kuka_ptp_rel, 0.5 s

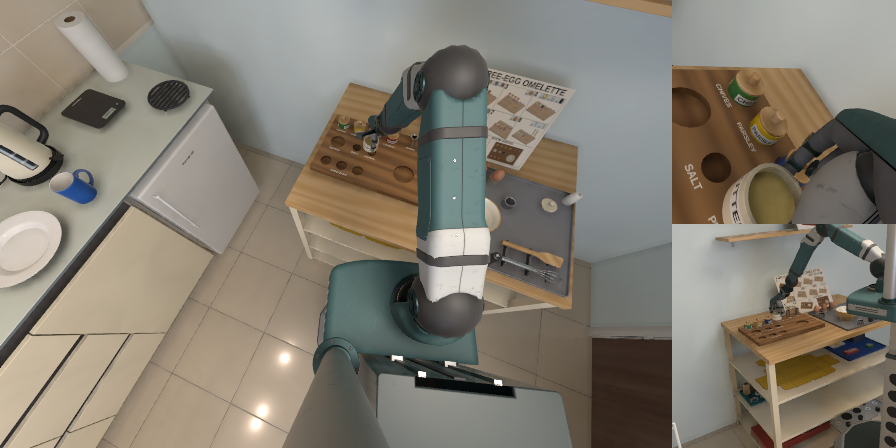R joints -8 52 97 -5 0, 669 106 972, -1 0 -100, 99 15 -1, 35, tips 16 11 124, 15 78 125, 7 45 63. Torso joints 800. Base. Camera -2 179 1727, 39 4 -92, 10 -100 0

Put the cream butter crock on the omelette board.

PTP_REL {A1 -7.53, A2 9.96, A3 -18.57, A4 8.22, A5 0.01}
GRIP(20.3)
